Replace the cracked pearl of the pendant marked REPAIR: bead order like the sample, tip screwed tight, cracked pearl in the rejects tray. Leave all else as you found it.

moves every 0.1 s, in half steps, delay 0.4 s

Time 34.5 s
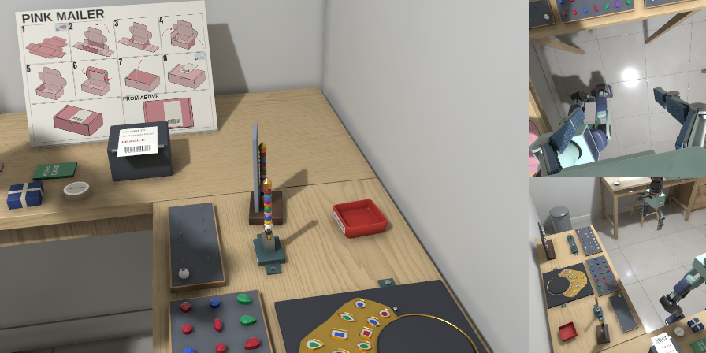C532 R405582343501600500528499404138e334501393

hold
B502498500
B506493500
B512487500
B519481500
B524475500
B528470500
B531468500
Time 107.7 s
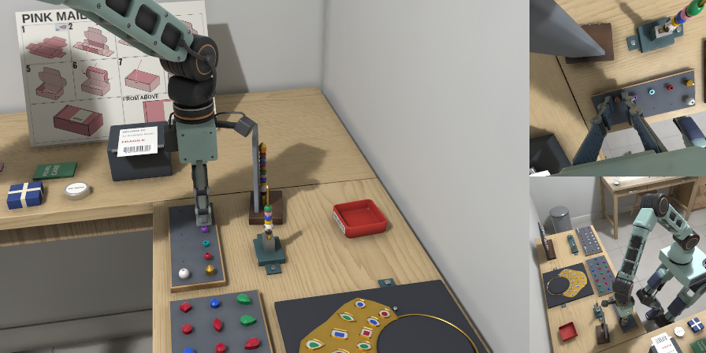C532 R470642451500600500517500401022e425523394

R525424485
R536422476
R547424468
R554426463
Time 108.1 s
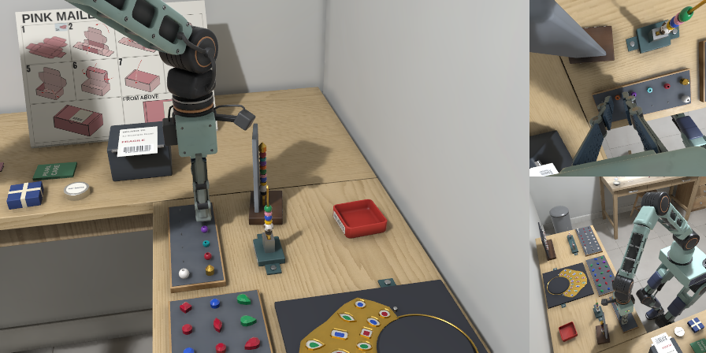C532 R471638451500600500517500401022e424521393

R555432460
R561436457
R565454456
R565478456
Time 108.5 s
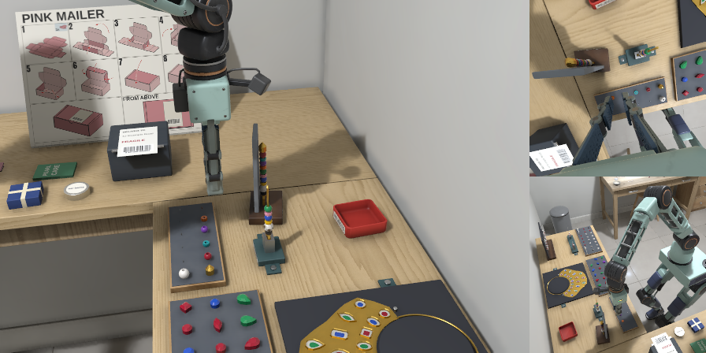C532 R478621445500600500517500401022e420518388

R552508465
R532538477
R514560491
R505568497e519518494
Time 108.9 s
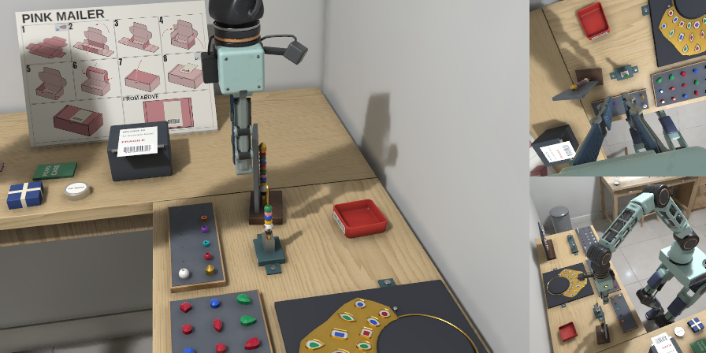C532 R491607436500600500517500401022e422519384

R500558500
R500540500
R498522500
hold
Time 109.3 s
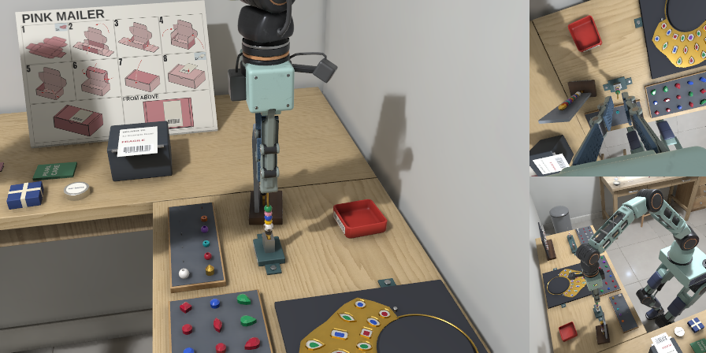C532 R499614430500600500517500401022e428524383

hold
R500500500
hold
hold
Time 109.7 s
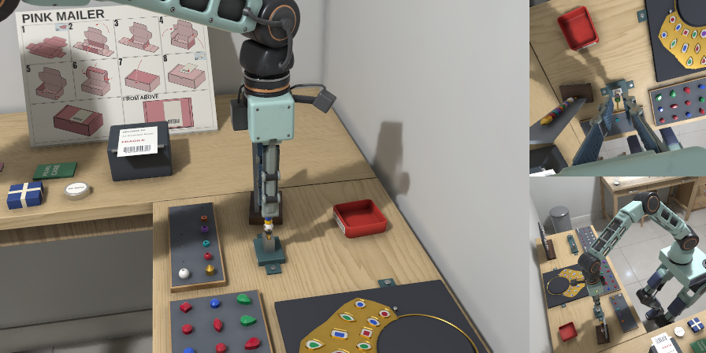C532 R499623430500600500517500401022e430526383

R500500500500500500484
hold
hold
hold
hold
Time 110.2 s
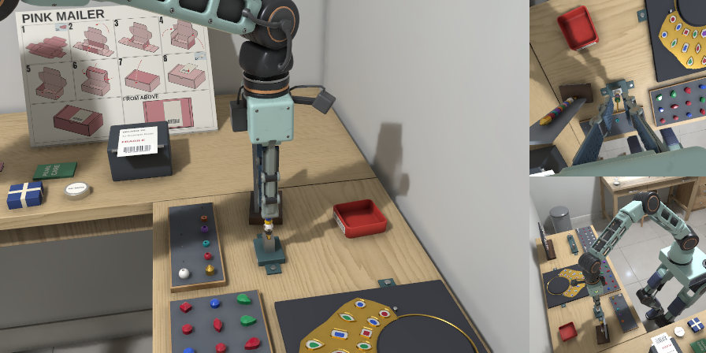C532 R499623430500600500517500401022e430526383

hold
R500498500
R500484500
R500470500
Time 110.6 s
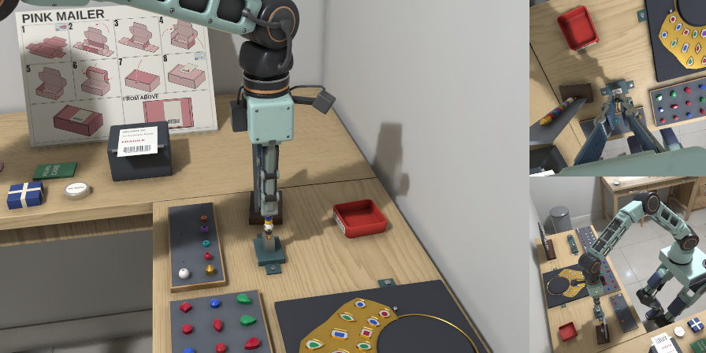C532 R499623430500600500517500401011e430526383

R500458500
R500452500
R502448500
R498450502
R490452510
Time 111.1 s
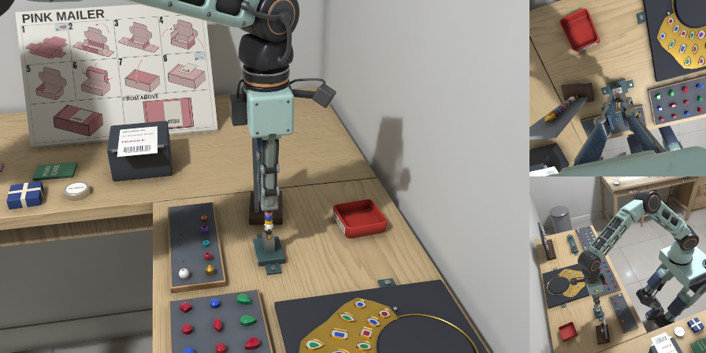C532 R499620431500600500517500401011e429525383

R478460521
R463482536
R450506547
R444530554
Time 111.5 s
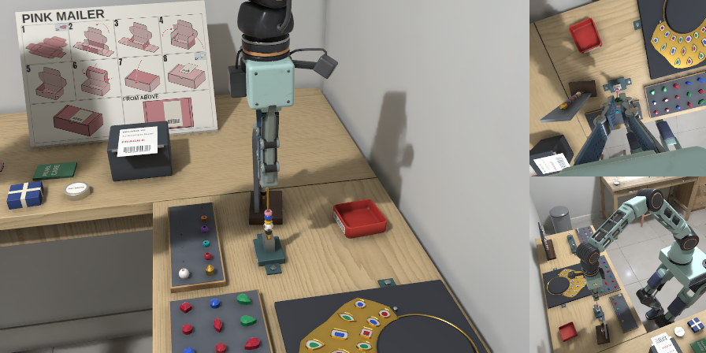C532 R499609431500600500517500401011e427523383

R442548557e493496516
R446558554
R445564552
R445566552
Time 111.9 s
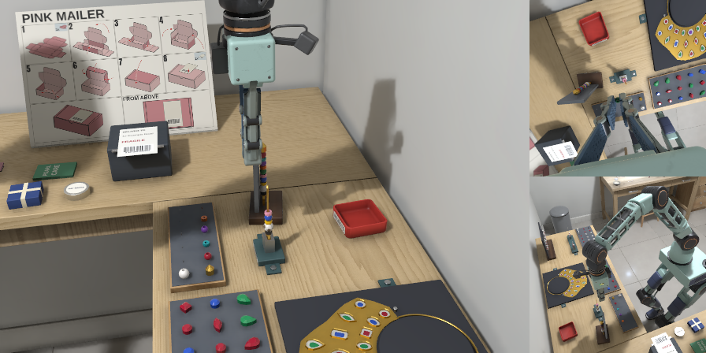C532 R491605438500600500517500401011e422519386

R448568547
R459568539
R469566529
R481552518
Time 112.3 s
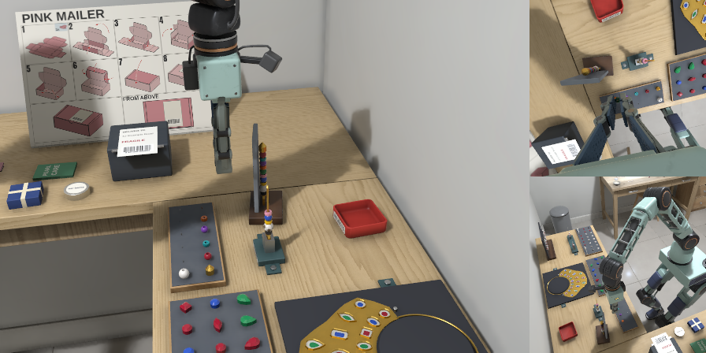C532 R479617450500600500517500401011e421519390

R491534506
R500516500
R500504500
hold
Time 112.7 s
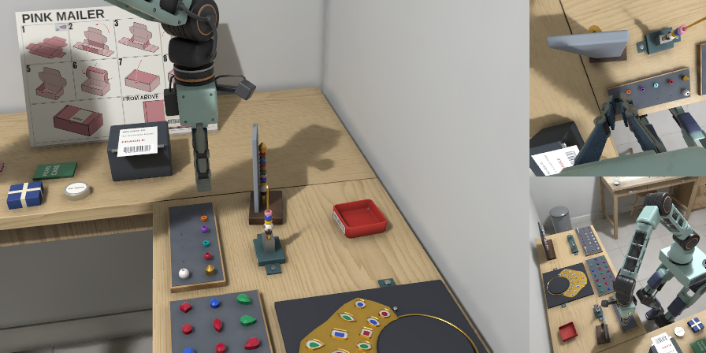C532 R470632459500600500517500401011e423522397

hold
R500514500
R500526500
R500528500
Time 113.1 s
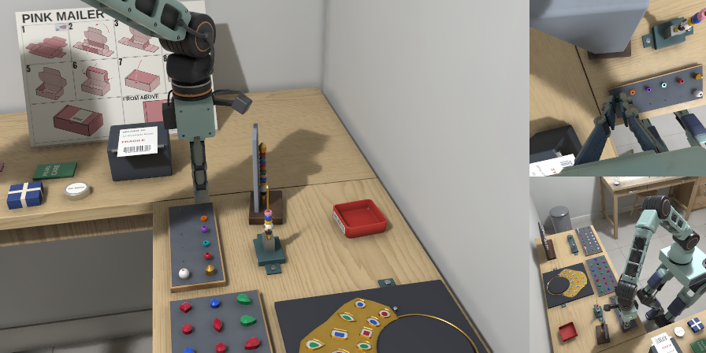C532 R469637460500600500517500401011e424523398

R500520500
hold
R500502500
R500502500
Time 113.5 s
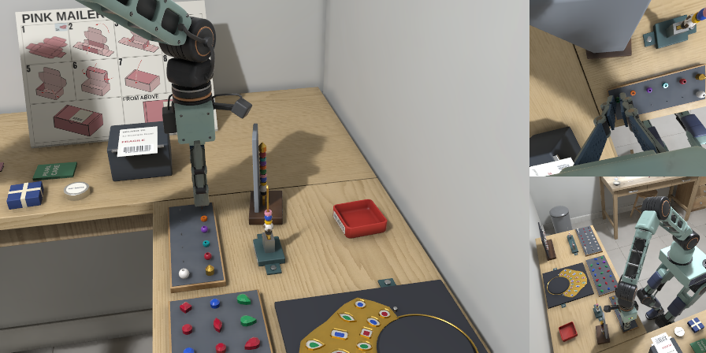C532 R469639460500600500517500401011e425524398

hold
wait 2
R500502500500500500511
hold
hold
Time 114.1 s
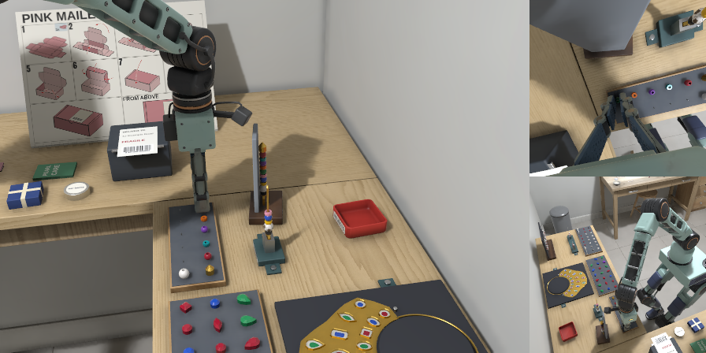C532 R469642460500600500517500401011e426525399

hold
R500490500
R500476500e496494491
R507456494e492486483
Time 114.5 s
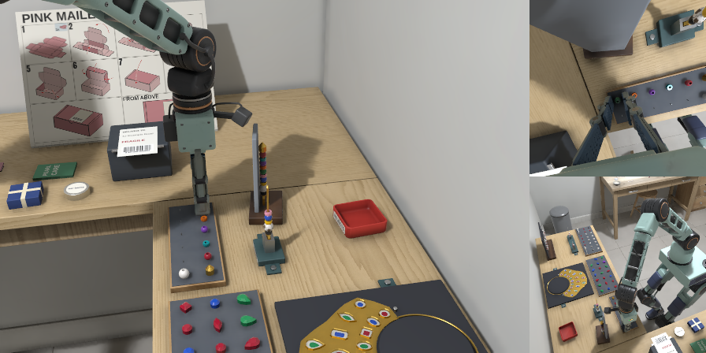C532 R469642460500600500517500401022e426525399

R517434484e485480477
R531424471
R543424459
R553426450
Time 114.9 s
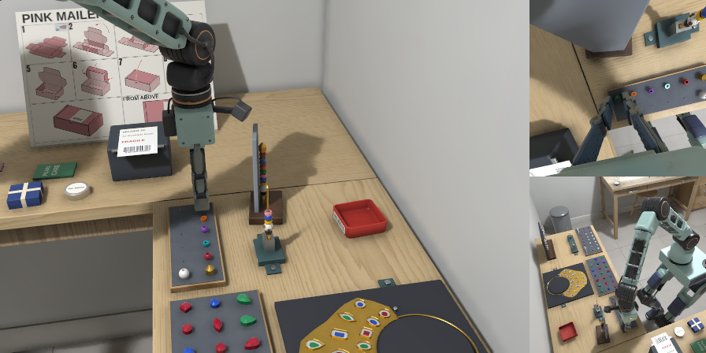C532 R469639460500600500517500401022e425525398

R556430446
R558436445
R562442442
R565454440
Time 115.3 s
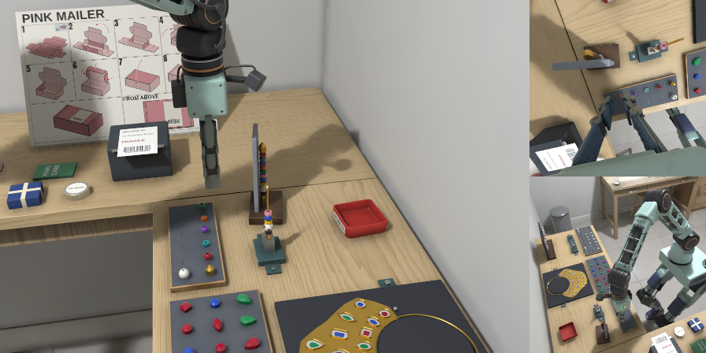C532 R477622452500600500517500401022e422520392

R563476440
R549506451
R531540471
R516564487e523520491
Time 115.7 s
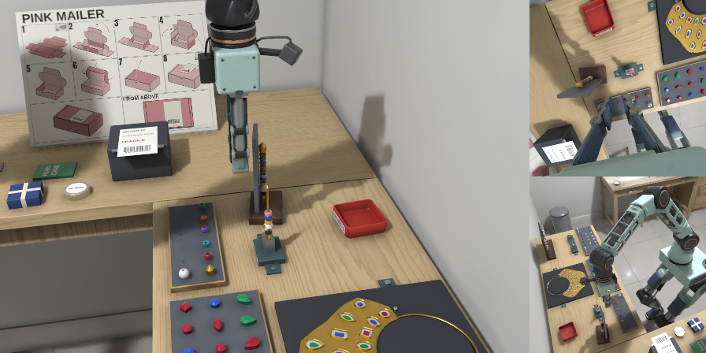C532 R490608440500600500517500401022e422519386

R505576495e523520493
R500564500
R498544502
R498526500
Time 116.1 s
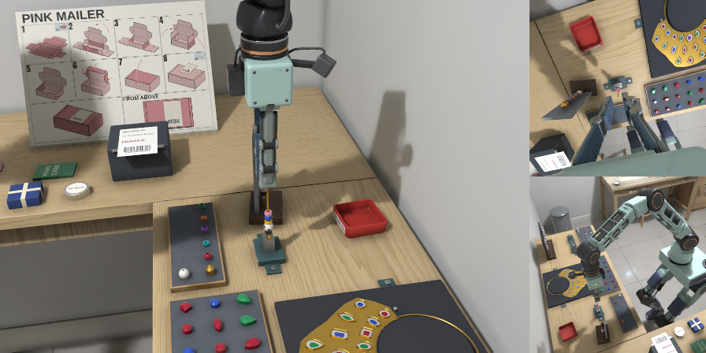C532 R499612431500600500517500401022e427523383

hold
hold
hold
hold
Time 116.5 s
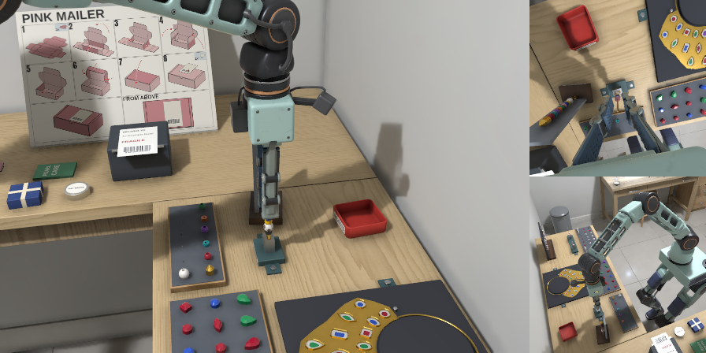C532 R499624431500600500517500401022e431526383

R500500500500500500484
hold
hold
hold
hold
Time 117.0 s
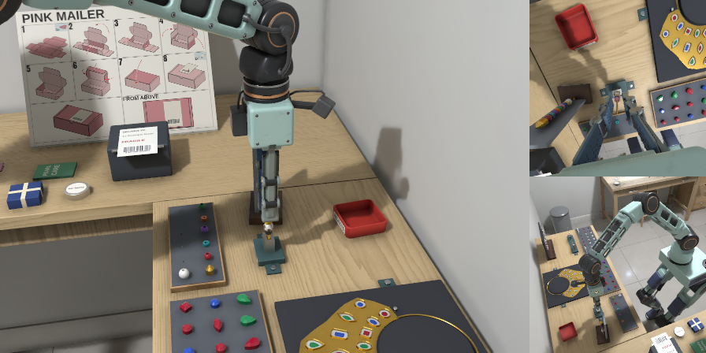C532 R499625430500600500517500401022e431527383

hold
R500490500
R500476500
R500460500
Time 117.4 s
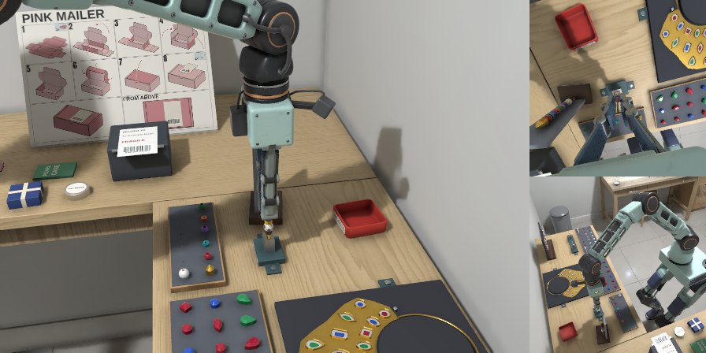C532 R499625430500600500517500401011e431527383

R500450502
R500446500
R500444500
R491448498
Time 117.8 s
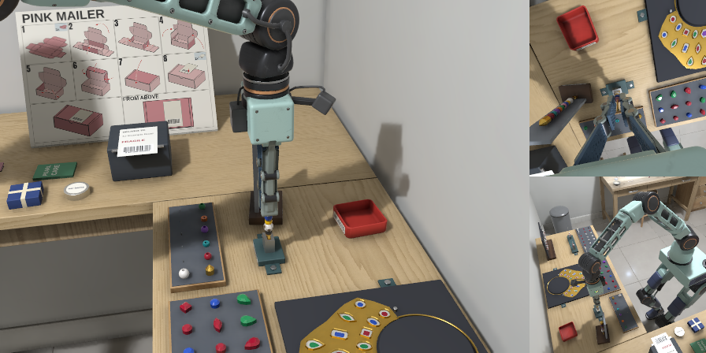C532 R499622430500600500517500401011e430526383

R474450495
R453470489
R436500485
R425532483
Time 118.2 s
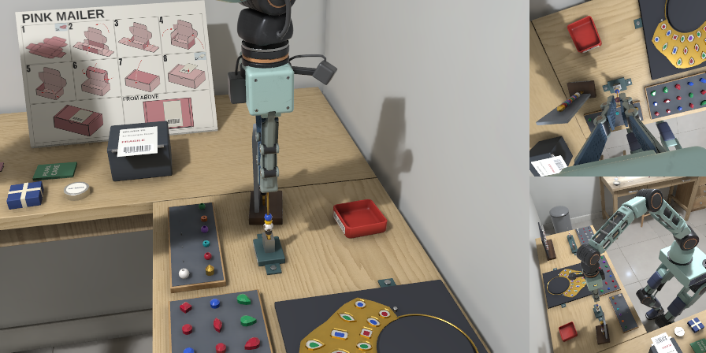C532 R499611430500600500517500401011e427523383

R421556482500502502500
R423572483e466480484
R429580482e477486488
R438582484e489492496
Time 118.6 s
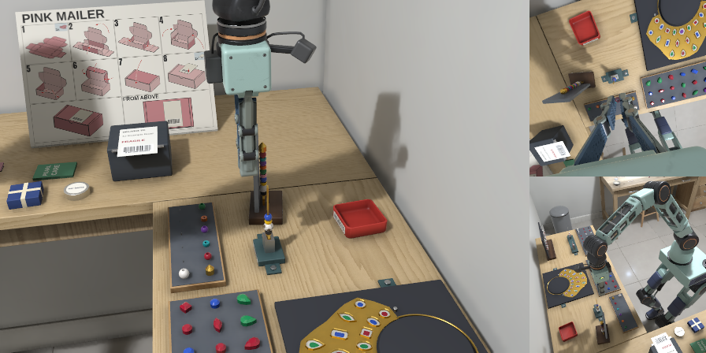C532 R490605428501600500517500401011e418516381

R447582488e502500500
R464570493
R481552496
R494530499
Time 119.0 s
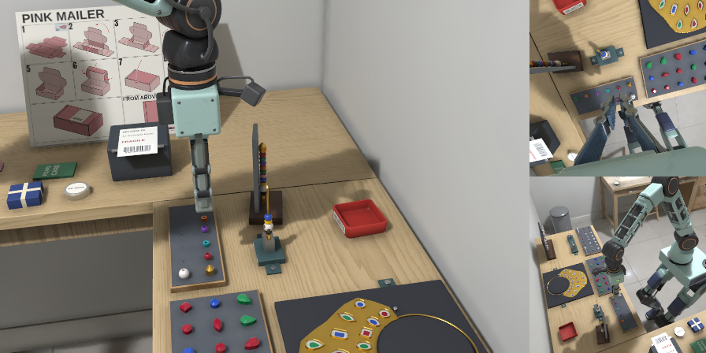C532 R473620425500600500516500401011e410510378

hold
R500502498
hold
R500500500
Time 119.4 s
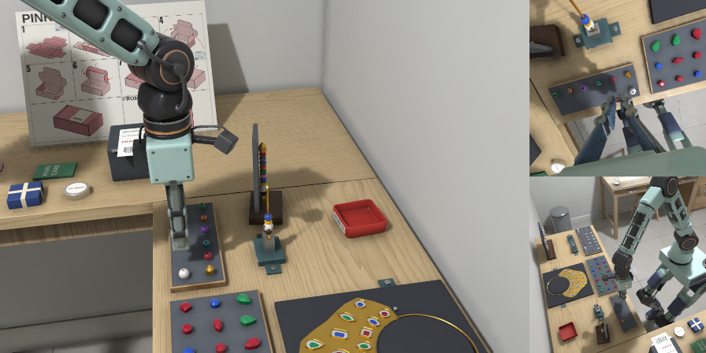C532 R465634423500600500516500401011e412511378

R502508500
R502520500
R502526500
R500524500
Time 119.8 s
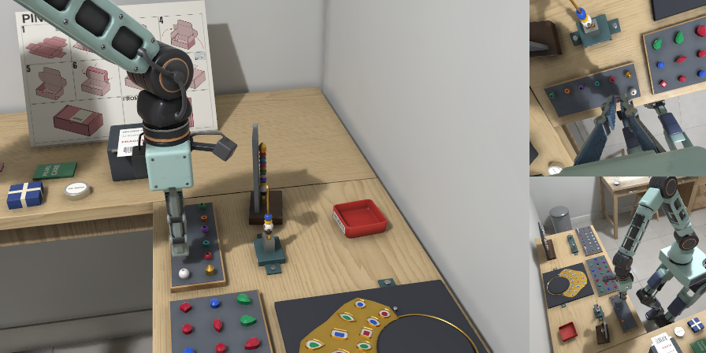C532 R465637423500600500516500401011e412512378

R500516500
R500506500
hold
hold
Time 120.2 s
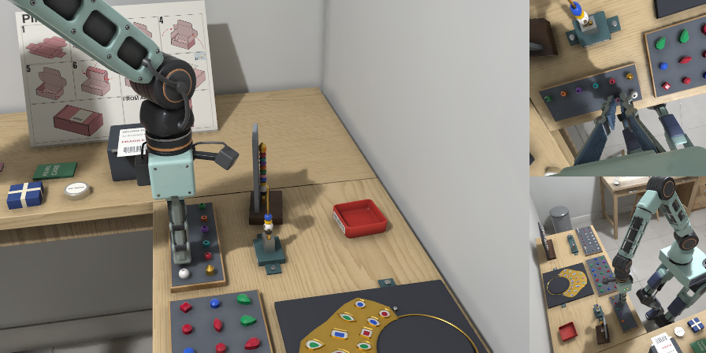C532 R465641423500600500516500401011e415513379

hold
R500502500500500500511
hold
hold
hold
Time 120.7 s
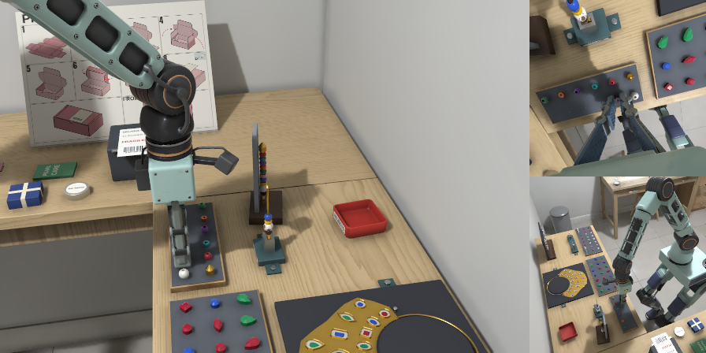C532 R465642423500600500516500401011e416514379

R500500500
hold
R500492500
R500478500
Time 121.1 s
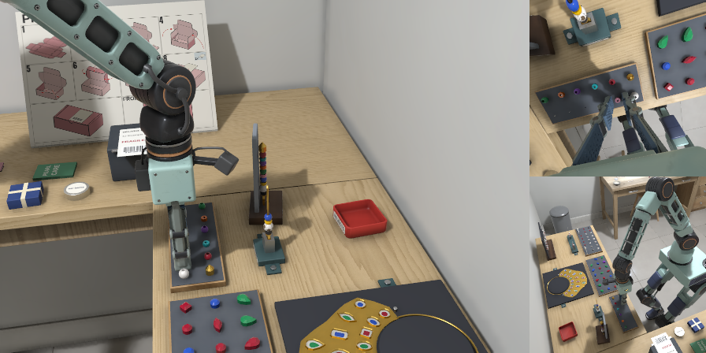C532 R465642423500600500516500401022e416514379

R506458501
R517436505
R532422508
R548418513
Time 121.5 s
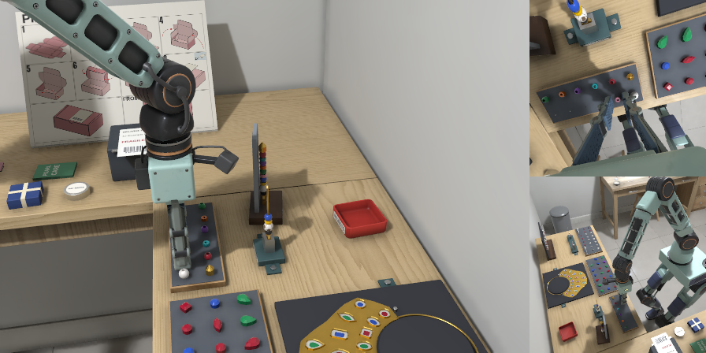C532 R465642423500600500516500401022e415514379

R560420514
R569424517e526516499
R573432518
R581440518
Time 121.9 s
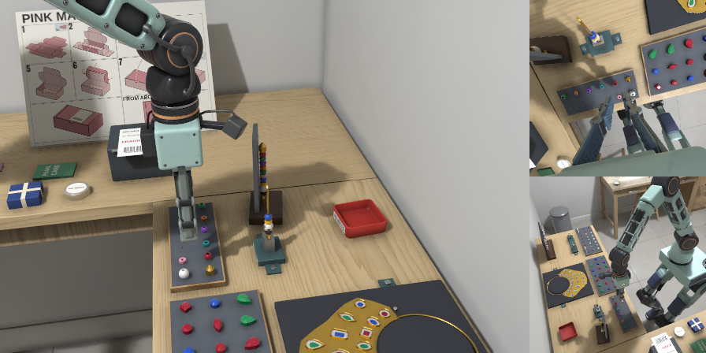C532 R470626424500600500516500401022e410510378

R579460518
R573490518
R554526513
R530560508
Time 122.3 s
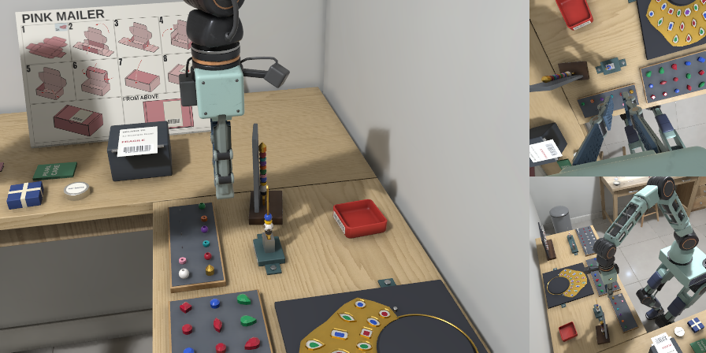C532 R483611427500600500516500401022e415513378

R511576504
R502578500
R500564500
R500544500
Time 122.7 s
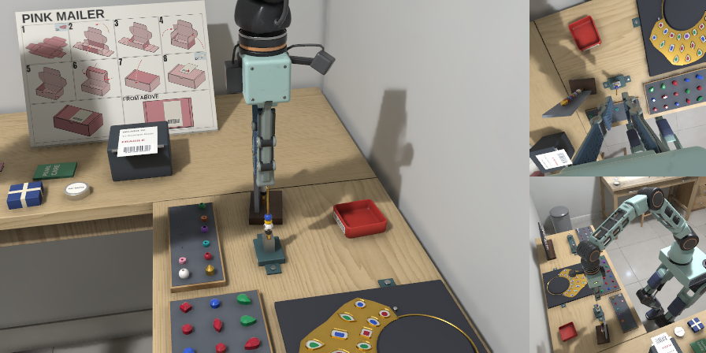C532 R498610430499600500516500401022e426522382

R500524500
hold
hold
hold
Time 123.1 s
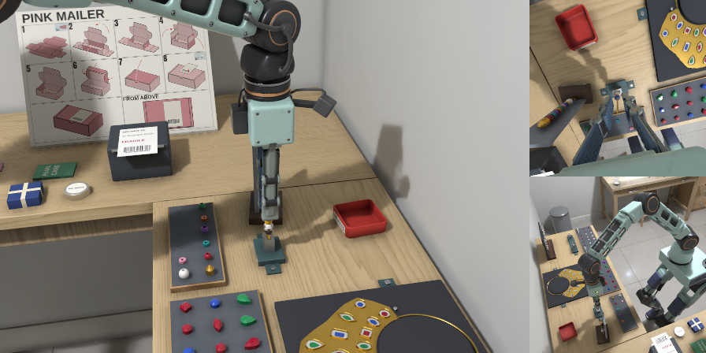C532 R499625431500600500516500401022e431526383

R500500500500500500484
hold
hold
hold
hold
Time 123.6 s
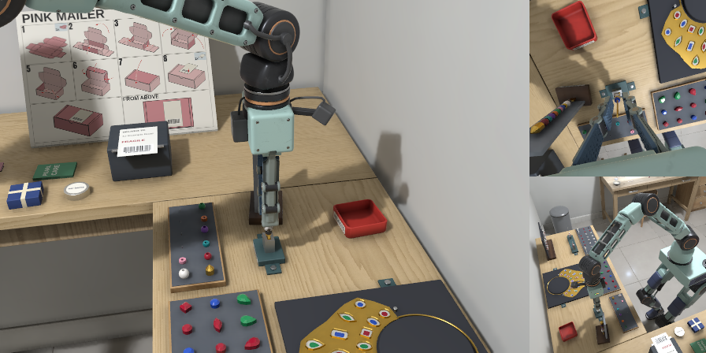C532 R499627430500600500516500401022e431527383

hold
R500490500
R500474500e496496493
R500456500
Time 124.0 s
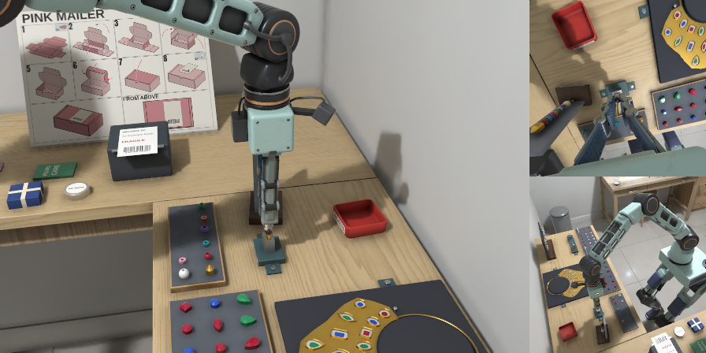C532 R499627430500600500516500401011e431527383

R500442500
R500436500
R500434500
R490436500
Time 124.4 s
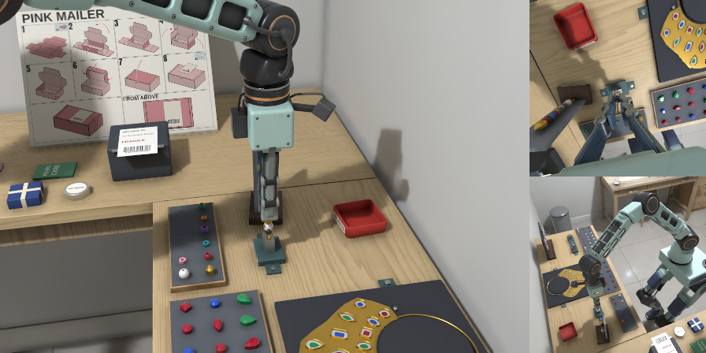C532 R499625430500600500516500401011e431527383

R472448502
R451470502
R433502501
R423532502
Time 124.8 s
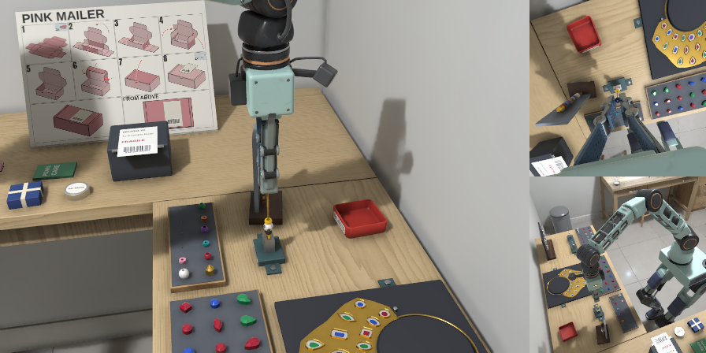C532 R499611430500600500516500401011e427523383

R422556500
R422572500
R427578501e483488495
R435580501e496496499
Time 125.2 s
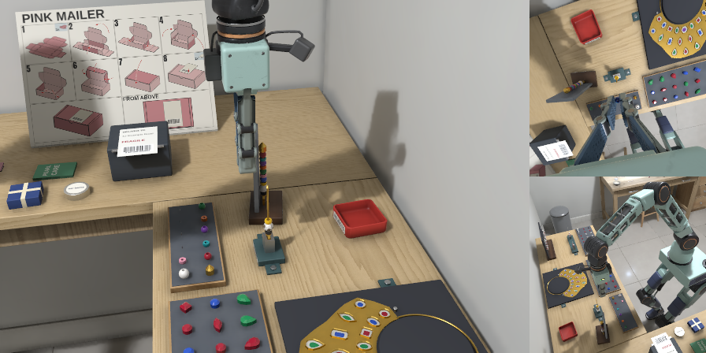C532 R489605431500600500516500401011e418516381

R445582501e505504505
R464570501e512508508
R482552500e516510507
R494530499e513508503
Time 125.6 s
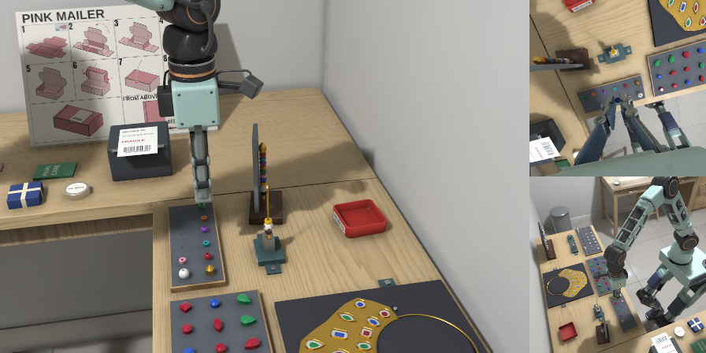C532 R472619431500600500516500401011e411511381

R498512500e506504501
hold
hold
hold
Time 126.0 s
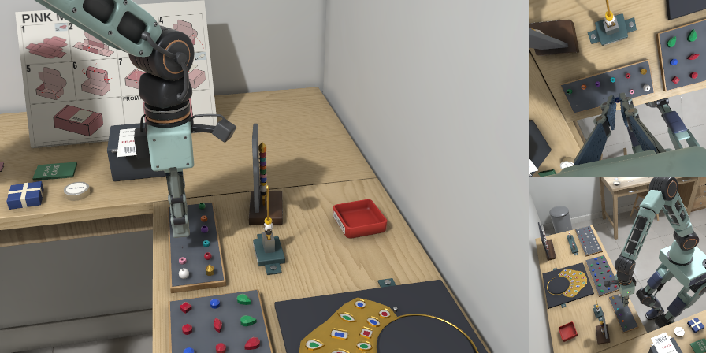C532 R464635431500600500516500401011e413513382

R500512500
R500526500
R500530500
R500520500
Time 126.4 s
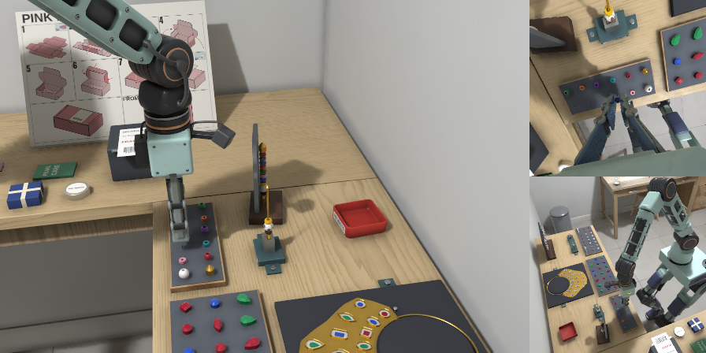C532 R464636431500600500516500401011e414513382

R498510500
hold
hold
R500502500500500500511
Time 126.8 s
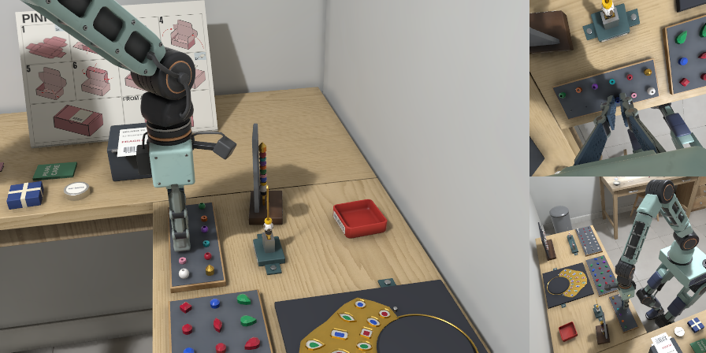C532 R464641431500600500516500401011e417515383

hold
hold
hold
hold
